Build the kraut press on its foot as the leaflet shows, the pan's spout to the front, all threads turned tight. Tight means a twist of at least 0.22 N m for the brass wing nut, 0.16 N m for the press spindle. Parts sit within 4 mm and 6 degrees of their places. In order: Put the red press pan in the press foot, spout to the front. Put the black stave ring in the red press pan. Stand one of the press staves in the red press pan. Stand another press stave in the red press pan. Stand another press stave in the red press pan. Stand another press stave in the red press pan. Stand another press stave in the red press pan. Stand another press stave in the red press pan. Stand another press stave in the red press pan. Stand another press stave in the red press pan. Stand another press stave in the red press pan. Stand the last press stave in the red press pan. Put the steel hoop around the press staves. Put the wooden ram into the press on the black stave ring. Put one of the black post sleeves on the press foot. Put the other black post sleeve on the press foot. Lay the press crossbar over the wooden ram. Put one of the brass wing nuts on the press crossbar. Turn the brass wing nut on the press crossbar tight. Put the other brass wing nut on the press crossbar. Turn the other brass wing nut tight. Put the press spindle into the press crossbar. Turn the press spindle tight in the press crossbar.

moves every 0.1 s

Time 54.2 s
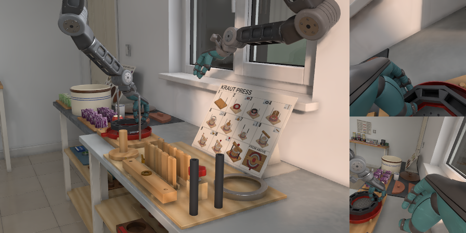C513 R525540612455589506471480593020t515529624i523564625m506564626r490540566e603490512 L458599649495600494431492428021t516472624i523436625m506436625r490457555e405486584

L500504501
L500504501
L500505500
L500505500
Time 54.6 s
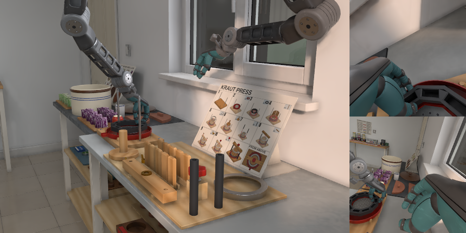C513 R525540612455589506471480593020t515529624i523564625m506564626r490540566e603490512 L458601649495600494431492428021t516472624i523436625m506436625r490457555e408487584

L500505500
L500505500
L500505500
L500504501
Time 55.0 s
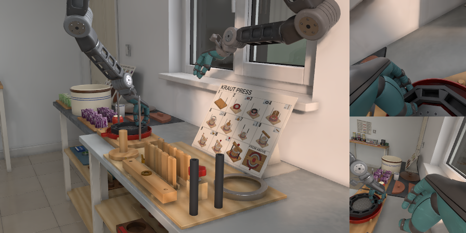C513 R525540612455589506471480593020t515529624i523564625m506564626r490540566e603490512 L458603649495600494431492428021t516472624i523436625m506436625r490457555e410488584

L500503501
hold
L500499500
hold
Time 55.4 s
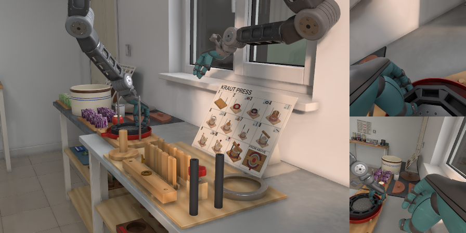C513 R525540612455589506471480593020t515529624i523564625m506564626r490540566e603490512 L458604649495600494431492428021t516472624i523436625m506437625r490457555e411488584

hold
L500500501
hold
hold
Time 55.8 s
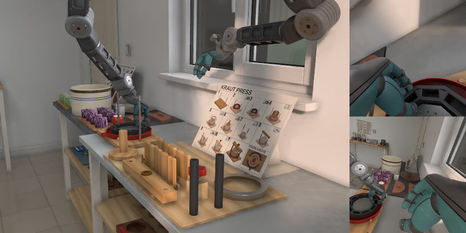C513 R525540612455589506471480593020t515529624i523564625m506564626r490540566e603490512 L458604649495600494431492428021t516472624i523436625m506437625r490457555e411488584

Lt500482495m500507498
L500500500500500500500t500491498i499503499m500503499
Lt500501500i500499500m500499500
Lt500502500i500497500m500498500
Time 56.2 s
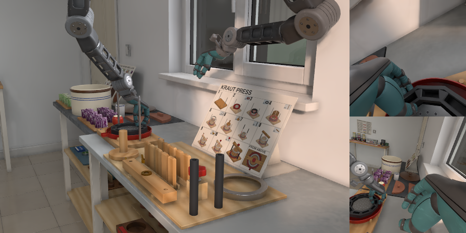C513 R525540612455589506471480593020t515529624i523564625m506564626r490540566e603490512 L458604649495600494431492428023t516473625i523435625m506436625r490457555e411488584

Lt500504500i500496500m500496500
Lt500505500i500495500m500494500r500501503
Li500496500m500494500r500501505
Lt500502500r500501506
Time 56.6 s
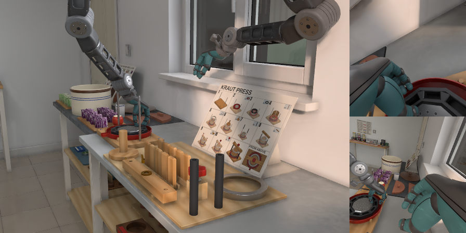C513 R525540612455589506471480593020t515529624i523564625m506564626r490540566e603490512 L458604649495600494431492428033t516478625i523430625m506430625r490458558e411488584

Lr500501506
L500495500i500499501r500501505
L500488500t499497500r500501504
L504482494t500496499
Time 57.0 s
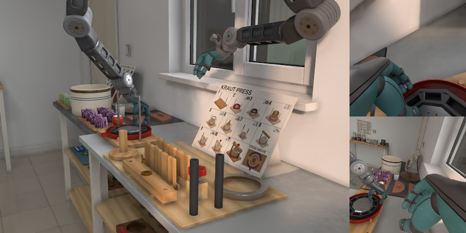C513 R525540612455589506471480593020t515529624i523564625m506564626r490540566e603490512 L459601649495600494431492428035t515478625i523428626m506428625r490460565e409487584

L512479484500501500500t500490498i500504499m500504499r500500499
L521479473500503499500t500497499i500503499m500501500r500500501
L527480466500503499500t500492499i500506499m500503500r500500499
L529481461501503499500t500501500i500501500m500500501r500500501
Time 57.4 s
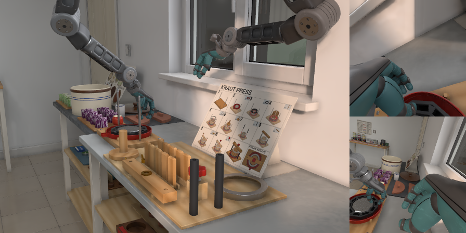C513 R525540612455589506471480593020t515529624i523564625m506564626r490540566e603490512 L466592640496600494429493430025t515471623i523432625m506430625r490460566e399487578

L530481459501503499500t500494499i500503499m500504499r500500498
L528484458501504499500t500505501i500498500m500501500r500500501
L528487457501504499500i500498501
L526492454500504500500
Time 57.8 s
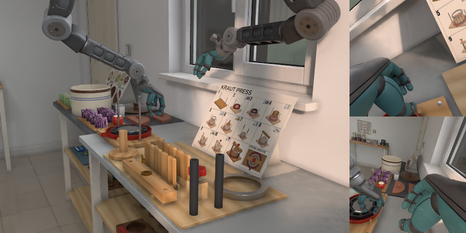C513 R525540612455589506471480593020t515529624i523564625m506564626r490540566e603490512 L479585622497600496425495434025t515472624i523432625m506432625r490460566e395491568

L525494452500504499500
L521496451501504499500
L517498449501504499500
L514499448500504499500
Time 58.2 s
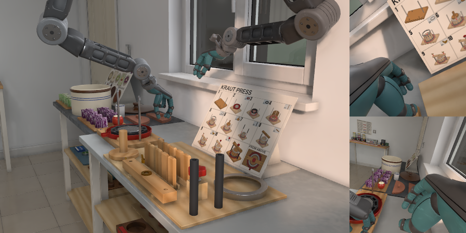C513 R525540612455589506471480593020t515529624i523564625m506564626r490540566e603490512 L488583602498600497422496438027t515474624i523431626m506432625r490460566e395495557

L511499447500504499500
L507498446501505499500e494502473
L504498446501504500500e492500472
L500499446501504500500
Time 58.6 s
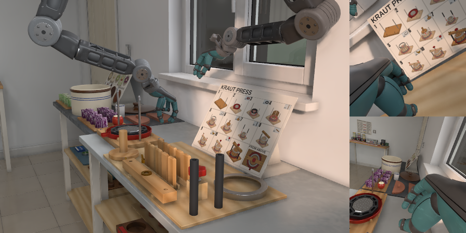C513 R525540612455589506471480593020t515529624i523564625m506564626r490540566e603490512 L492582579499600498418498443027t515474624i523431626m506432625r490460566e392496545

L498499446500504499500
L495499446500504499500
L494499447501504499500
L494499449501504500500
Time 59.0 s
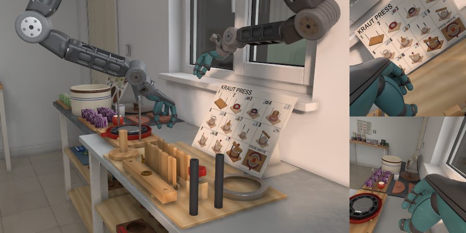C513 R525540612455589506471480593020t515529624i523564625m506564626r490540566e603490512 L490581557500600499415500447027t515474624i523431626m506432625r490460566e389494531

L493500455501503500500
L495503469500502500500
L497508482
L499508494500501500500
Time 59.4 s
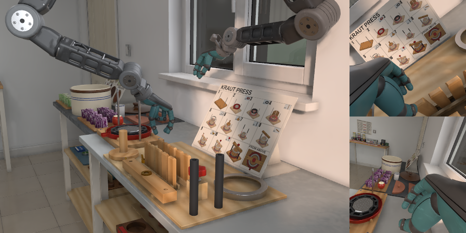C513 R525540612455589506471480593020t515529624i523564625m506564626r490540566e603490512 L488583543500600500413500450027t515474624i523431626m506432625r490460566e387492522

L500505498
hold
hold
L500501500
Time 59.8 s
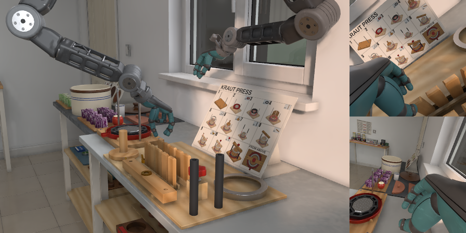C513 R525540612455589506471480593020t515529624i523564625m506564626r490540566e603490512 L488584542500600500413500451027t515474624i523431626m506432625r490460566e388493521

L499508500e502502502
L499515501500499499500t500496501i500506500m500504501e505504501
L500519501
L500519500500500500500t500495500i500506500m500505500
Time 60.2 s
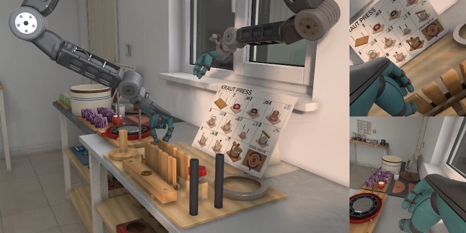C513 R525540612455589506471480593020t515529624i523564625m506564626r490540566e603490512 L488590542501600500413500450020t515471625i523437626m506436626r490460566e390494521

L500512500t500494500i500506500m500506500
Lt500494500i500506500m500506500
Lt500495500i500506500m500505500
Li500506500m500506500
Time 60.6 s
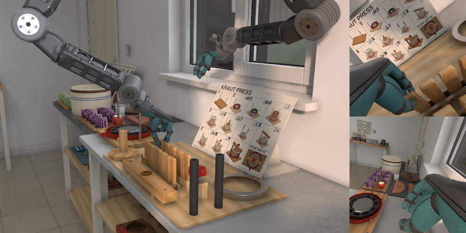C513 R525540612455589506471480593020t515529624i523564625m506564626r490540566e603490512 L488592542500600500413500450009t515466625i524442626m506442626r490460566e391495521

Lt500495499i500503499m500502499
Lt501489497i499504498m500503498r500500498
Lt501483494i499506497m500505496r500500497
Li498507497m500507497r500500497
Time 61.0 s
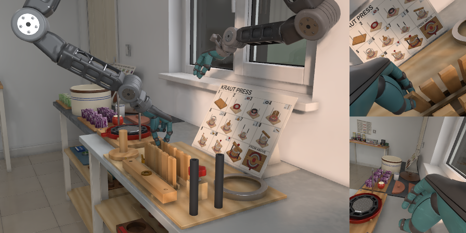C513 R525540612455589506471480593020t515529624i523564625m506564626r490540566e603490512 L488592542500600500413500450007t515465625i524443626m506442625r490460564e391495521

L500500500t501484495i498509497m499508497r500500497
Lr500500497
L500499500r500500497
L500492500
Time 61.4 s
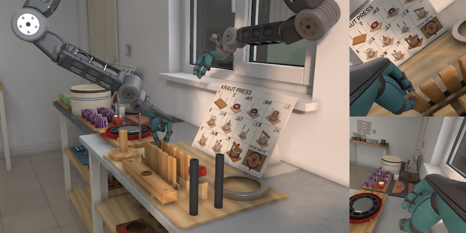C513 R525540612455589506471480593020t515529624i523564625m506564626r490540566e603490512 L488592542500600500413500450007t515465625i524443626m506442626r490460560e391495521

L500483500r500499497
L500469500
L500456500
L498451501r500499498
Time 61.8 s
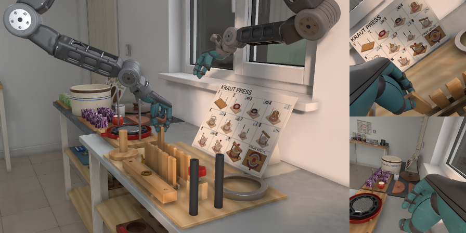C513 R525540612455589506471479593020t515529624i523564625m506564626r490540566e603490512 L488577542500600500413500450007t515465625i524443626m506442626r490459558e386491522

L495455504500499500500
L486468513500498500500e479485511
L476481522500497500500e477483517
L467490532500496500500
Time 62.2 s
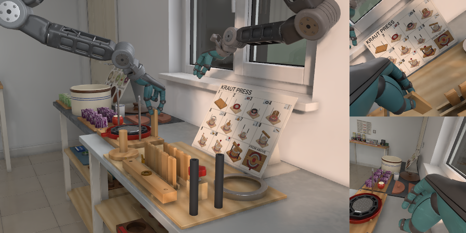C513 R525540612455589506471479593020t515529624i523564625m506564626r490540566e603490512 L481565549500600500415500448007t515465625i524443626m506442626r490458556e377485526

L463495535500495500500
L462497539500495500500
L462497540500495500500
L464497542501494500500
